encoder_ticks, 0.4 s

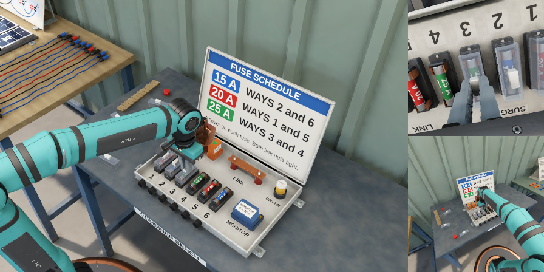R joints 32 -13 118 0 75 -12, 445 -238 55, 0 0 -100, 34 94 0, 11. Camera -330 -598 1032, 67 26 -70, 35 -94 -1
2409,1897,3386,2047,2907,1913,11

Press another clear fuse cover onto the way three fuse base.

2410,1896,3387,2047,2908,1912,24
